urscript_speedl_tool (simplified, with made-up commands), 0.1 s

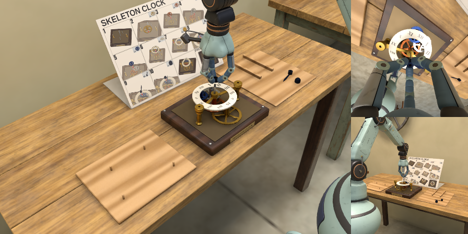R 96 604 858, -1 100 0, 74 1 67, 10, tips 0 -11 146, 12 6 146, -12 7 146. Base. Camera 758, -2 66 75, 100 3 0

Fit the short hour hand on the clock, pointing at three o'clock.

speedl(in_tool([0.000, 0.000, 0.013, 0.00, 0.00, 0.13]), a=5)
rq_move(255)
set_thumb([0.000, 0.000, 0.000])
set_index([0.000, 0.000, 0.000])
set_middle([0.000, 0.000, 0.000])
set_base([0.000, 0.000, 0.00])
